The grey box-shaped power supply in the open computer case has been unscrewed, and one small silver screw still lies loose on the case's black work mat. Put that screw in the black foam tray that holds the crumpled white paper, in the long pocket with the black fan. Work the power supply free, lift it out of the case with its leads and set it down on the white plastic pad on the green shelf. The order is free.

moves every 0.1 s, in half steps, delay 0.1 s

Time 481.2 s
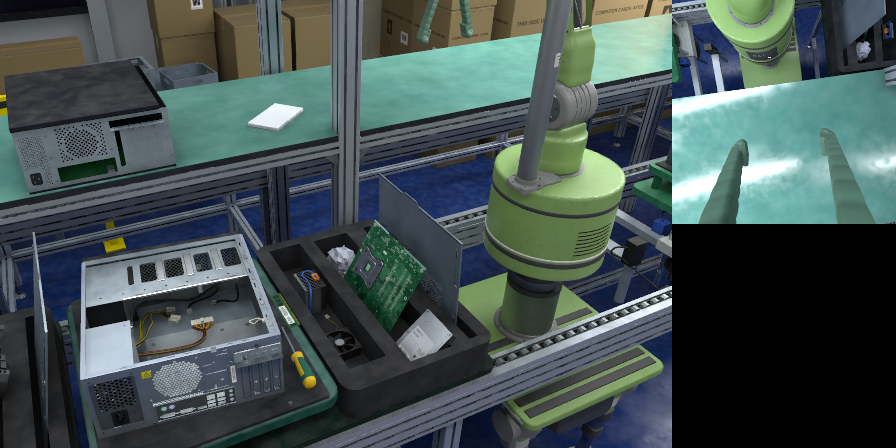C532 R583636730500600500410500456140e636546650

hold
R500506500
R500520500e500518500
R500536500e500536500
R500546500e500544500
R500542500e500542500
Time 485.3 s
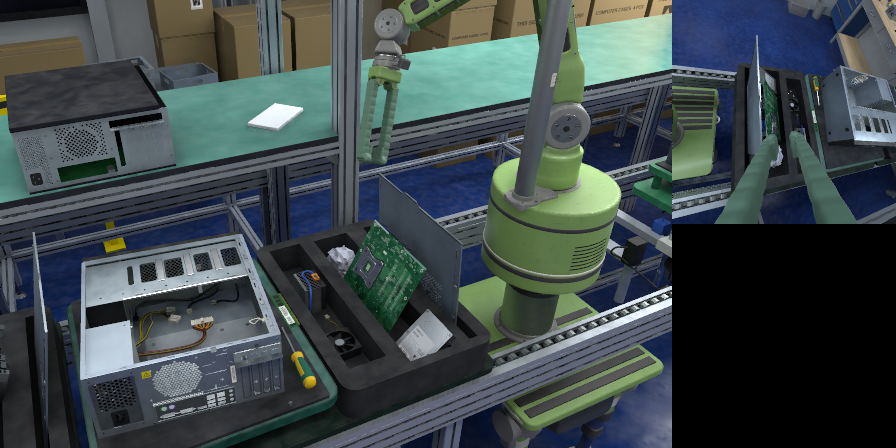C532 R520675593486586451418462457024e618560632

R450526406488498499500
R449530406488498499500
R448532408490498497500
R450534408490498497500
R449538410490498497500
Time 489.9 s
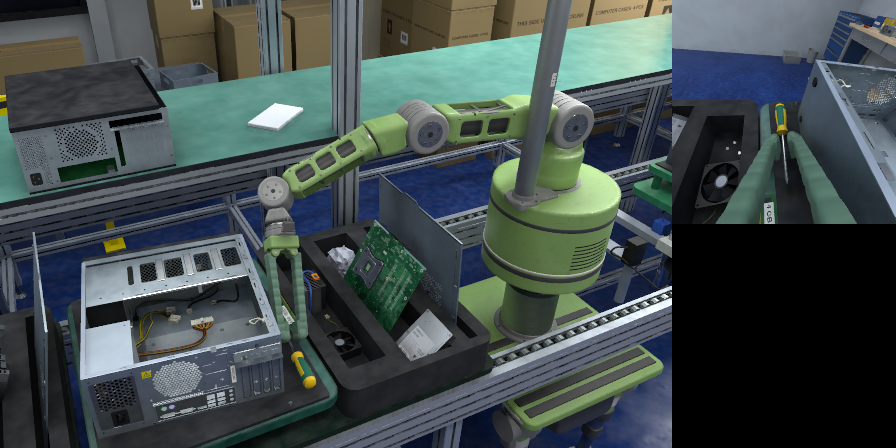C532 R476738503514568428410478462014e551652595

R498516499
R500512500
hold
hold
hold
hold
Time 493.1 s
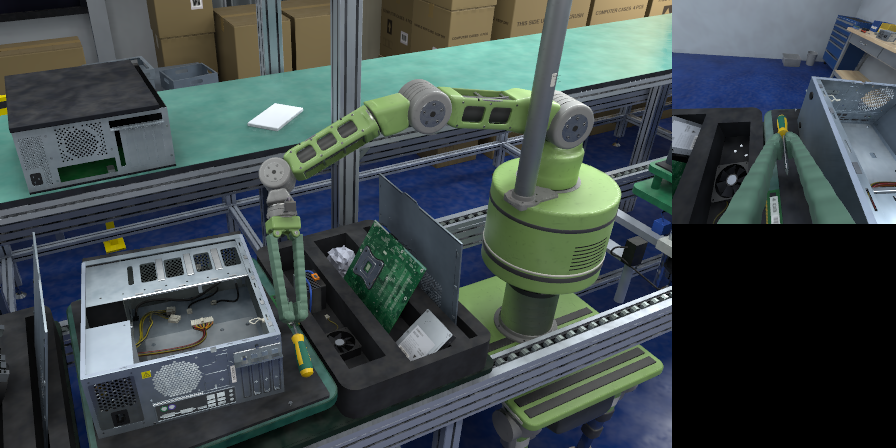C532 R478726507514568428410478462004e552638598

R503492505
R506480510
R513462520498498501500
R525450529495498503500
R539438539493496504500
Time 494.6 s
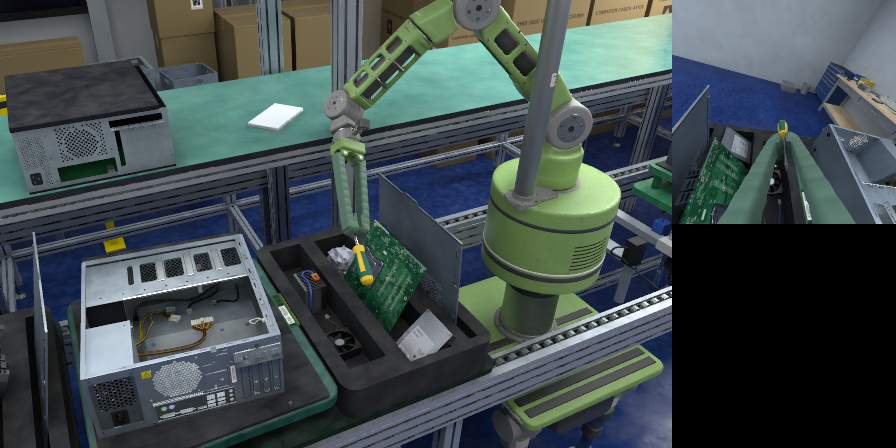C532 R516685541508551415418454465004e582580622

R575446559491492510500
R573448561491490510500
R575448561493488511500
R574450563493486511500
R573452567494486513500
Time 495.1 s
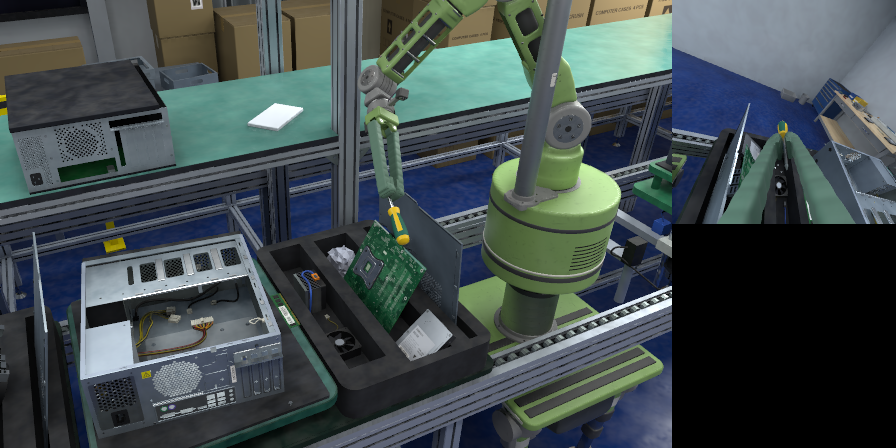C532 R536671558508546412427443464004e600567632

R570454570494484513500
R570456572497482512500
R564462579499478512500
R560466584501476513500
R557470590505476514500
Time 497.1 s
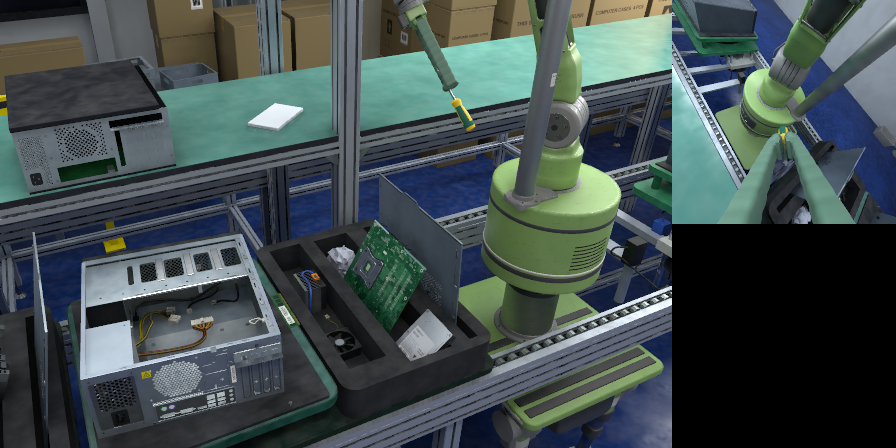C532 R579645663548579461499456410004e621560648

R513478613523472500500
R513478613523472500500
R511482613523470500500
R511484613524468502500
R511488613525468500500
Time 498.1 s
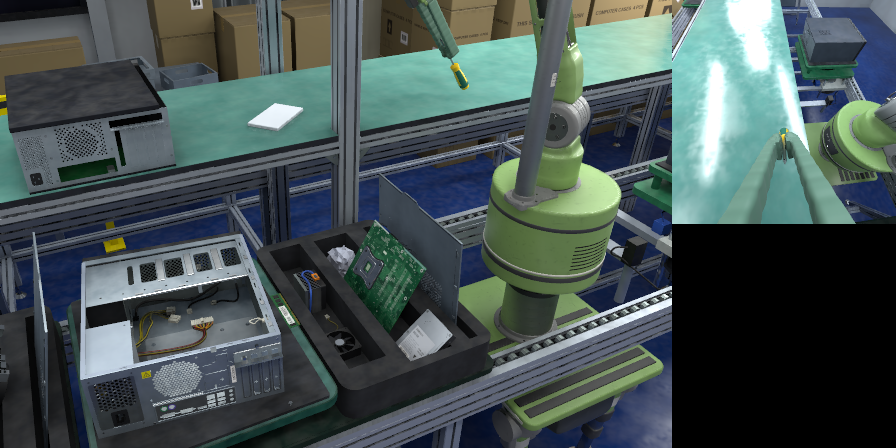C532 R587642721550584522550492414004e625560648

R514516566516480500500
R508510541512488501500
R501504521
R500500506
hold
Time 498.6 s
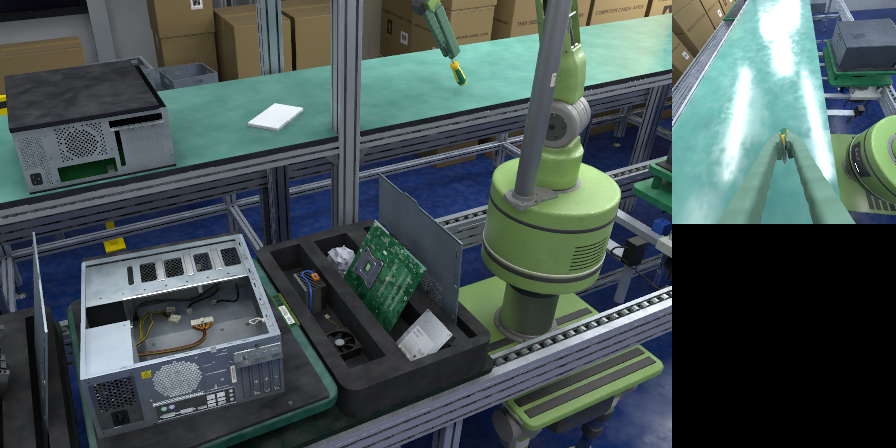C532 R589645730546582534559500419004e628559647

hold
hold
hold
R498510499
R493522496
R481534487
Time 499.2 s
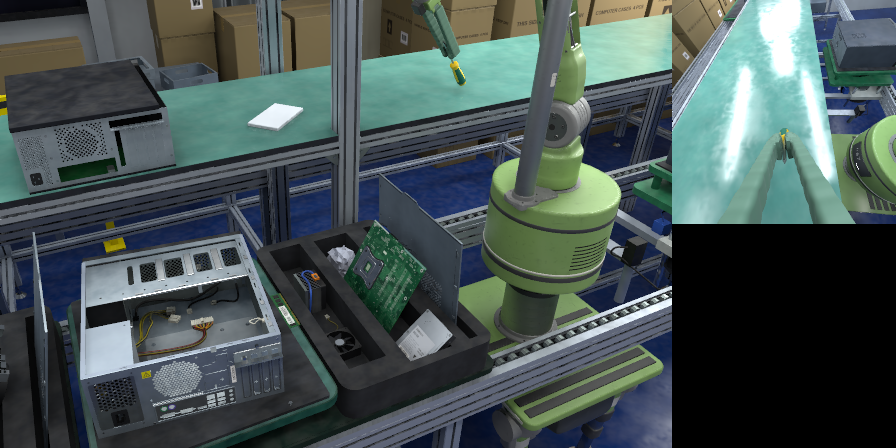C532 R589647730546582534559500419004e627559647

R469544477
R462552471
R462556473
R465556476
R470558480
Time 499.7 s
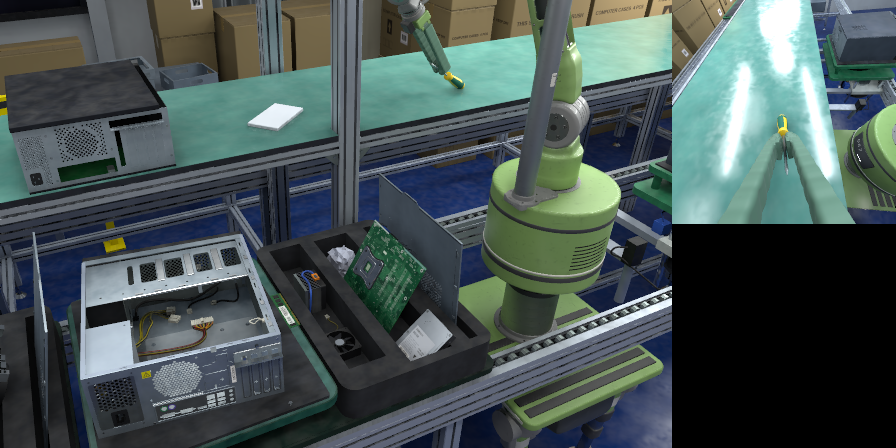C532 R580659724547581534559500419004e619561649

R479552484
R487544488
R491536494
R493532496
R497524497
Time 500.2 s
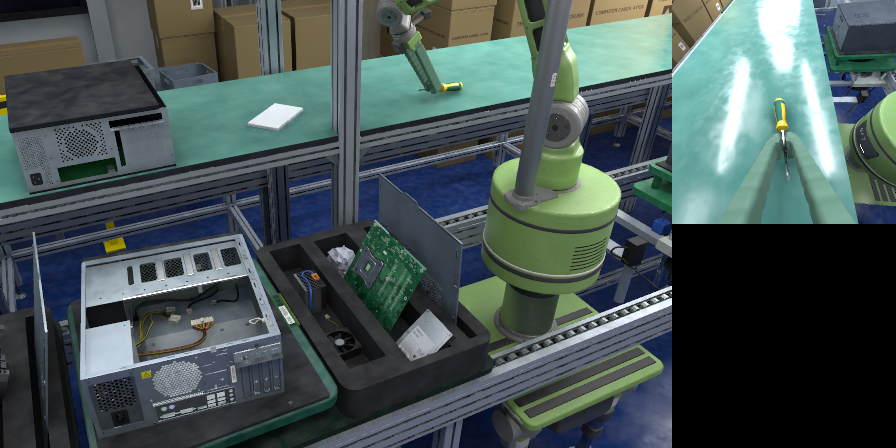C532 R576672721547582534559500419004e613563651

R499516498
hold
hold
hold
hold
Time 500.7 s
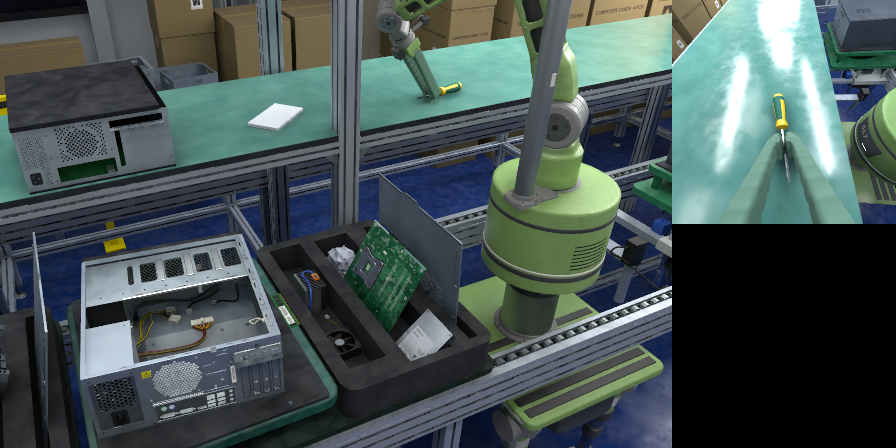C532 R575675720546582534559500419004e613564651

hold
R500502500500500500518
hold
hold
hold
hold
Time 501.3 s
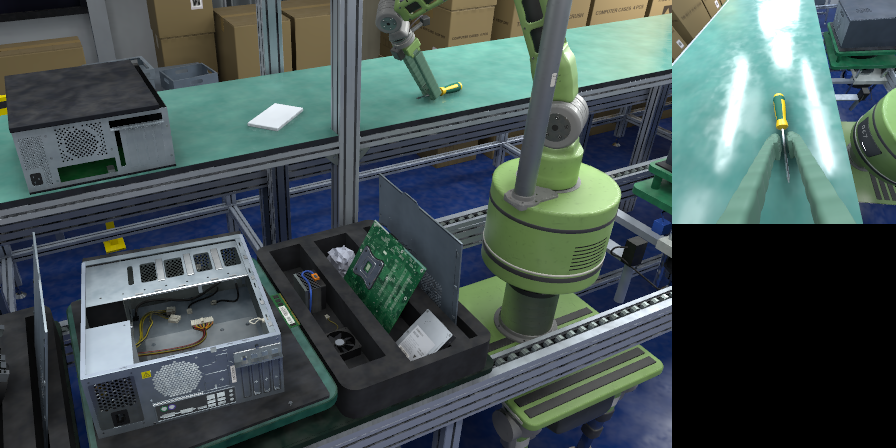C532 R575675720547582534559500419020e613564651

hold
hold
hold
R500490500
R500480500
R498466493499502502500
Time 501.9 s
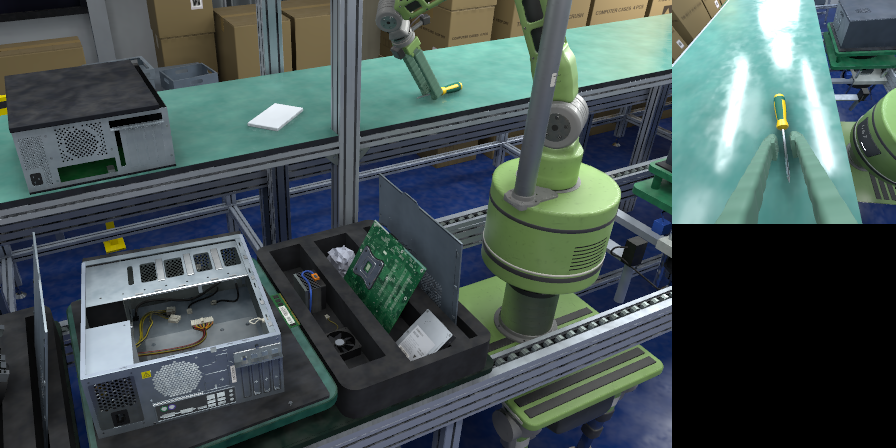C532 R575673720546582534559500419024e614563651

R496456484497506503532
R491454464494512509500
R488462445492520516500
R485472426489524520500
R480480412486526521500
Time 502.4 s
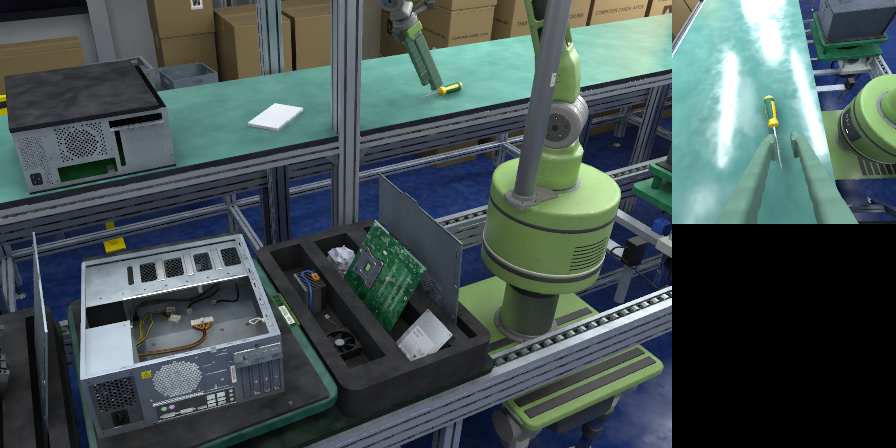C532 R573662708540589523548501412035e621560646

R476490403486528521500
R473496398486530521500
R472502393486530521500
R469508392484528521500
R464512393485526519500
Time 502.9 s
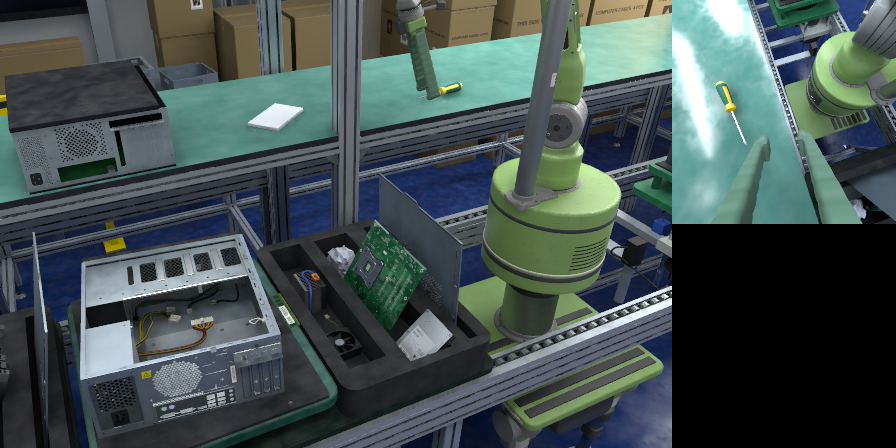C532 R566661681525597504523498403056e630557640

R462514393483526516500
R460516394483526516500
R459516396484526514500
R455518397484526512500
R451520398482526512500
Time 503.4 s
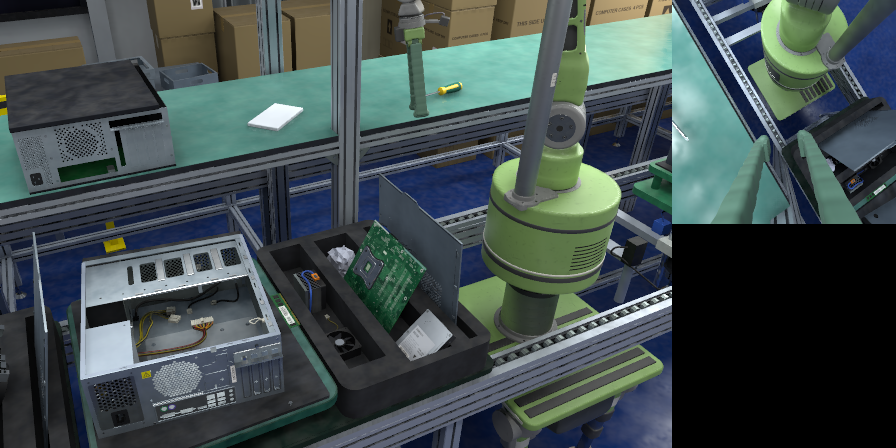C532 R555665652511599487501487401056e634557636

R450518400483524510500
R450516400483524508500
R446518401484524506500
R441518402482524504500
R440514405482522504500
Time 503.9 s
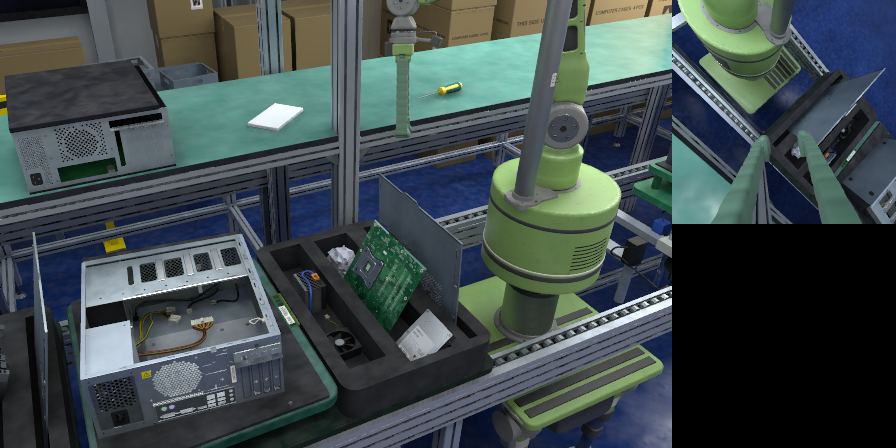C532 R541670625502596473480474405056e630557634

R438514407483522502500
R436514406484522500500
R433516408484522498500
R433514410484522498500
R433514410486520498500
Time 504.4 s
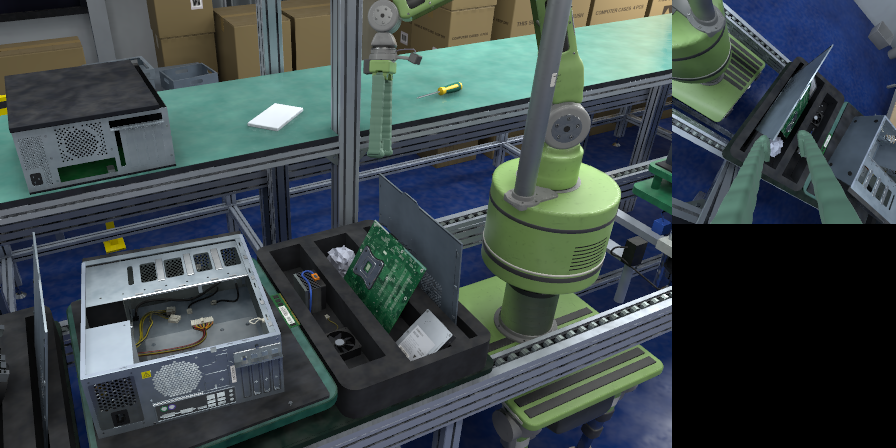C532 R524673600497592461462463415056e616561632

R430514411486520496500
R430516411485518496500
R430516413485518494500
R430516413487518494500
R428518413487518493500
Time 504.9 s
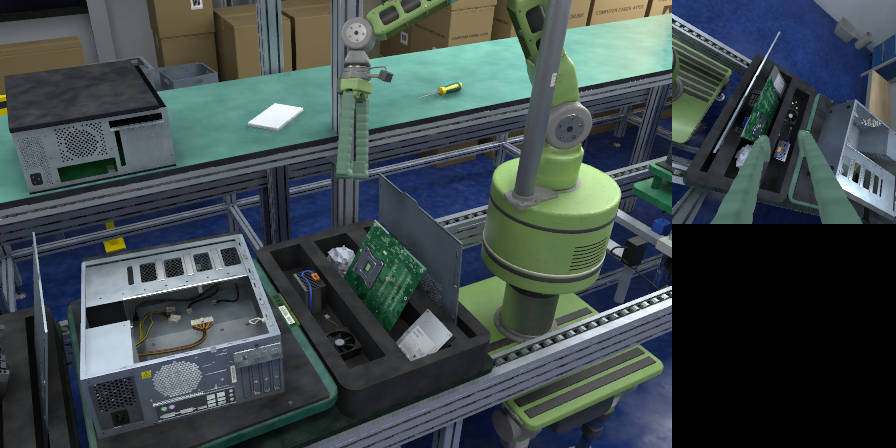C532 R506676575496588452446458427056e599568626

R428520413486518492500
R428522415486516492500
R429522415486516492500
R430524413486516492500
R429526415486516490500
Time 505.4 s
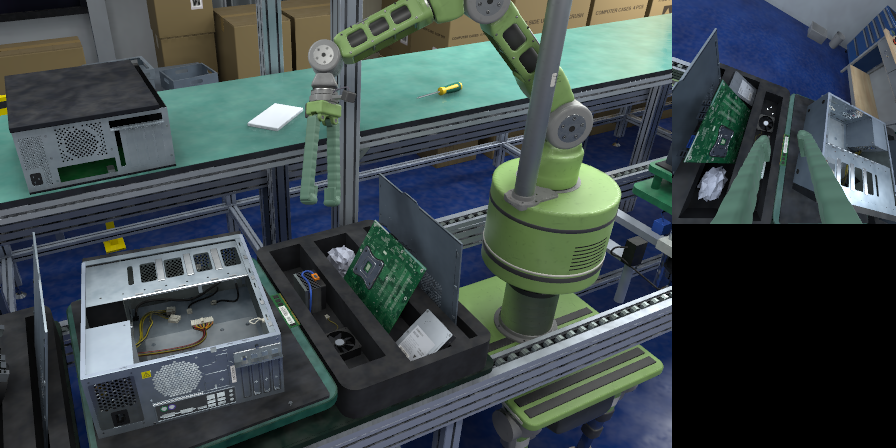C532 R488681552497582443432457441056e580582618

R429528415486518490500
R429532415486518490500
R432534414486518490500
R434536414486518490500
R440538416486518490500
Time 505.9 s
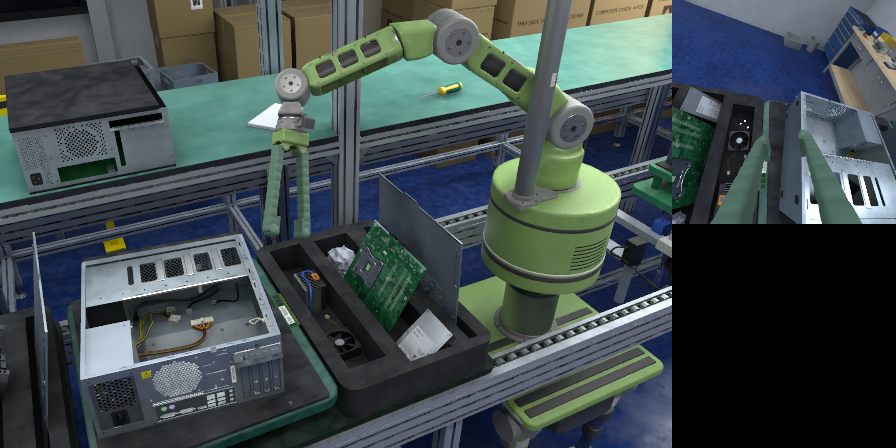C532 R470689529497576435419460456056e563605608

R446536422486518490500
R458530441487514493500
R473522462490510497500
R486510482494506500500
R495504495
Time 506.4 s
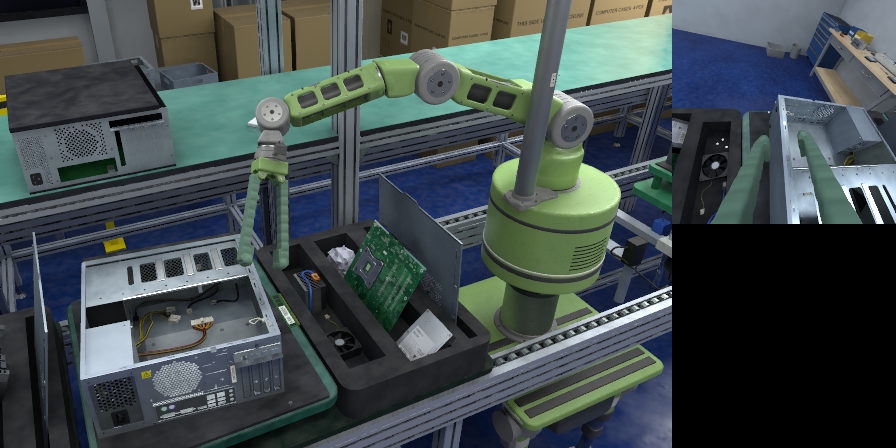C532 R461695515495571430413463468056e556622602

hold
hold
R498500499
hold
hold
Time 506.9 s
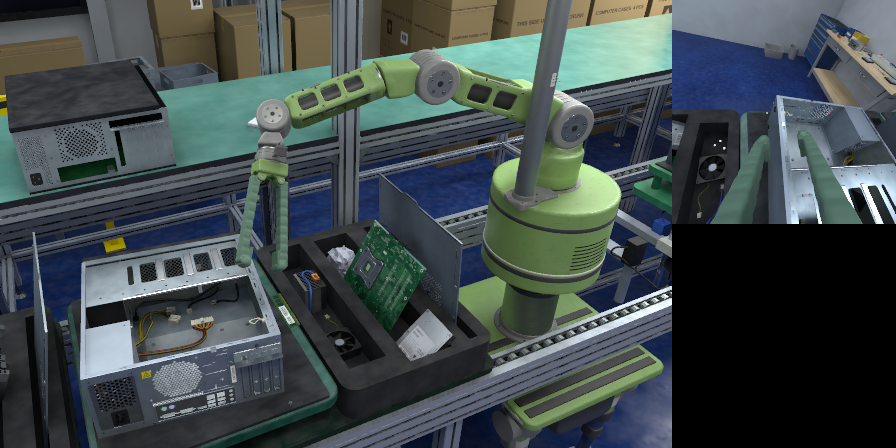C532 R461695515495571429413462469056e556621602

hold
R500510494
R498522485
R497538472
R495548465
R496546462498500501500
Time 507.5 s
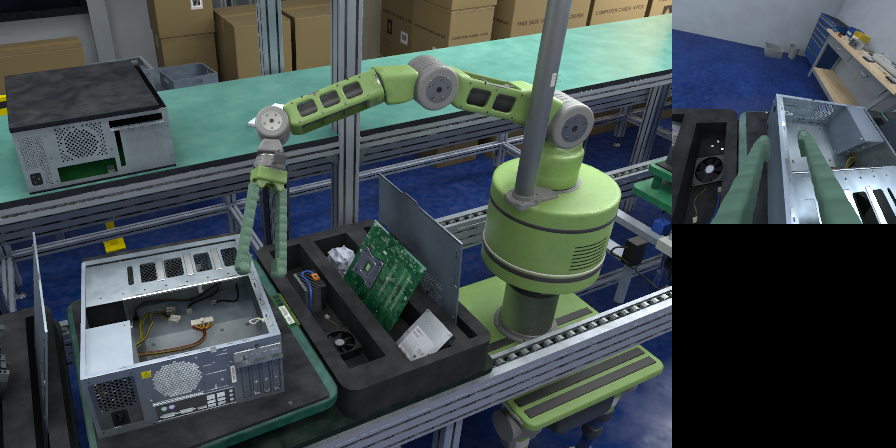C532 R460701510495571430413463468056e554628599

R497540466
R498526475
R496516482
R498508491
hold
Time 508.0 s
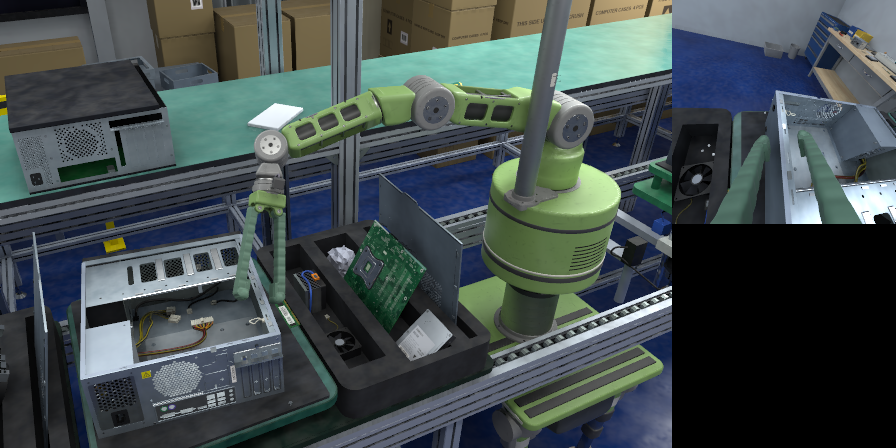C532 R460709503495570429413462469056e553636596

R500500500
R500500500500500500460
R500500500500500500460
R500500500500500500460
hold
R500500500500500500460
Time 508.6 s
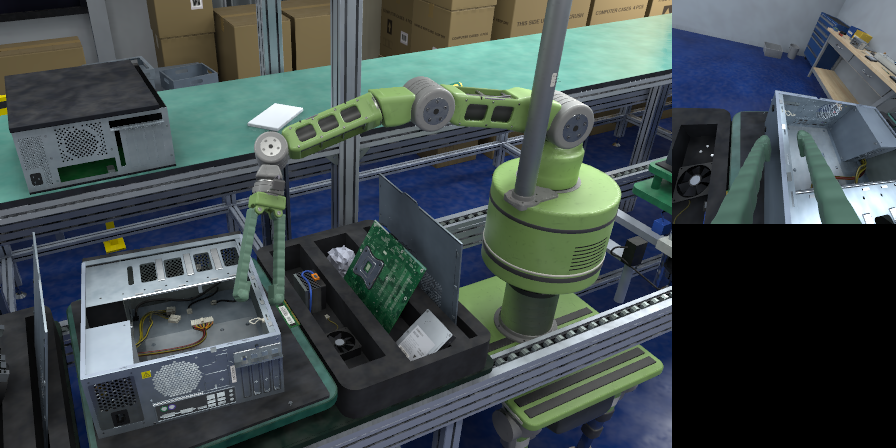C532 R460709503495570429413462469047e553636596

R500500500500500500460
R500500500500500500462
hold
hold
hold
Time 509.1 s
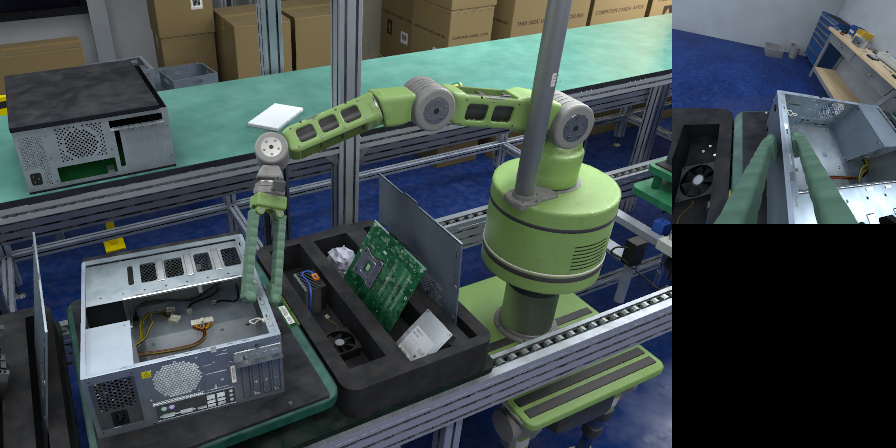C532 R461710504496570429413463469028e553636596

hold
hold
R492494500
R493492504
R493488513
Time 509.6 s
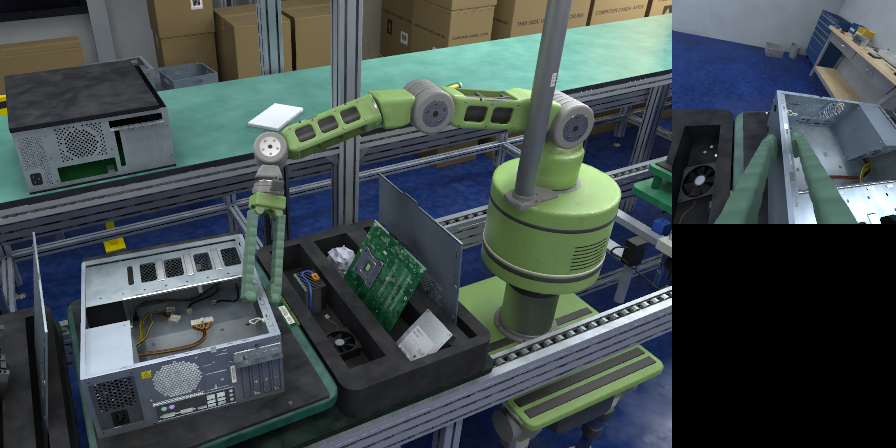C532 R461710504496571430412464469027e553637596

R492484523
R488482538
R483482547
R476482552
R472480552
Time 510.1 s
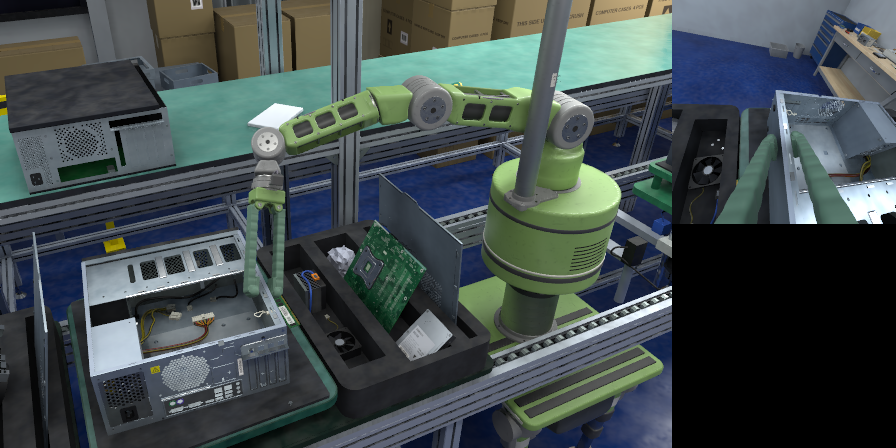C532 R461710511499572430413466466027e552635600

R475480549
R478480550
R482482551496506507500
R488482553
R494484554498504508500
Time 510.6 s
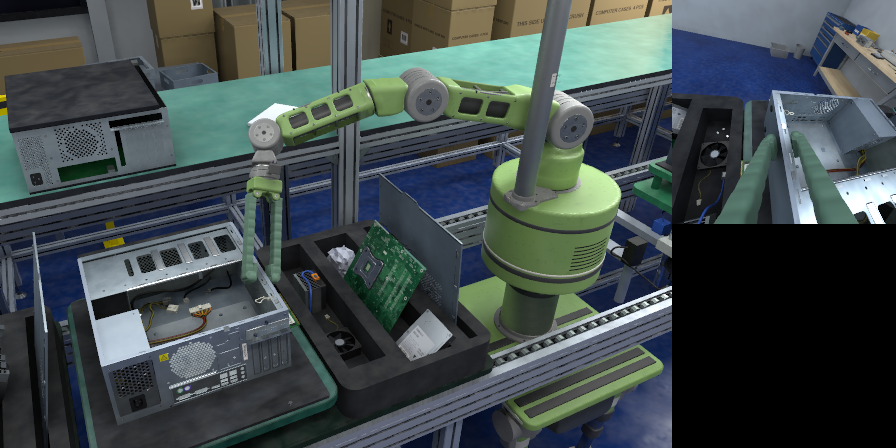C532 R459709523500571430413465465028e551631606

R497486551
R499488551495504505500
R502488554497504505500
R505490553495504505500
R506492553497504503500
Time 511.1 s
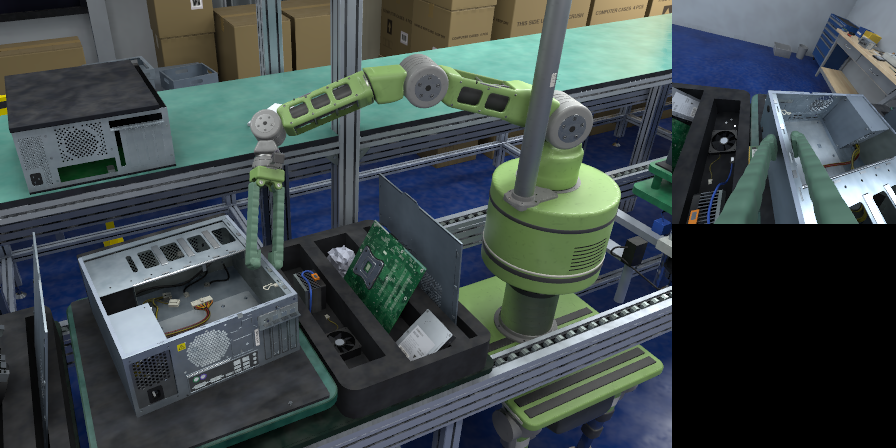C532 R460708534500571430415463463028e552625612

R507496543498504501500
R505498535
R504500524
hold
hold
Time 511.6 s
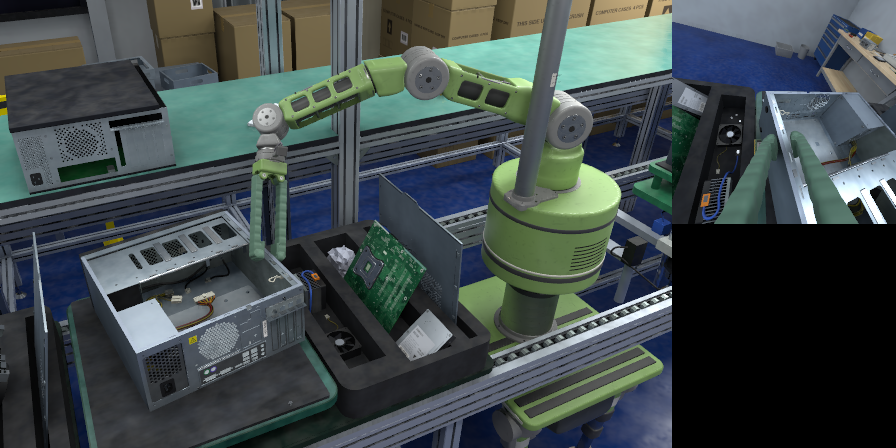C532 R461707539500571430416462462026e552623614

hold
hold
R506500516
R515500521
R530502529
R541502534
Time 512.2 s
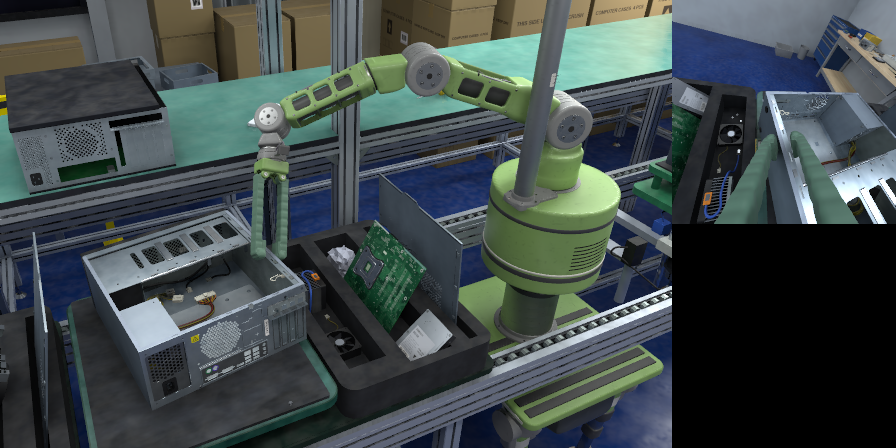C532 R463707540499570429416461463026e554618615

R548502536
R548504536499508498500
R548504536
R550504538501506498500
R547504535501506498500
